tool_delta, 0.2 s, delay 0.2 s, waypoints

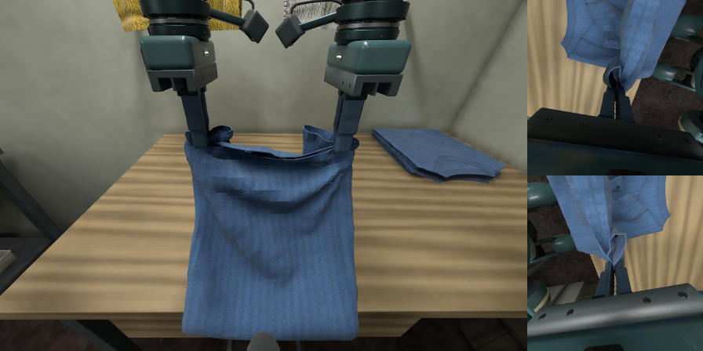R 113 125 265, 1 100 -4, 0 4 100, 5. L -91 121 270, 1 100 -4, 0 -4 -100, 4. Base. Head 0 35. Camera 1139, 0 57 82, 100 0 0

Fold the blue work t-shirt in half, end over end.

R504545537501500500502 L496456538499500500496 B500500500
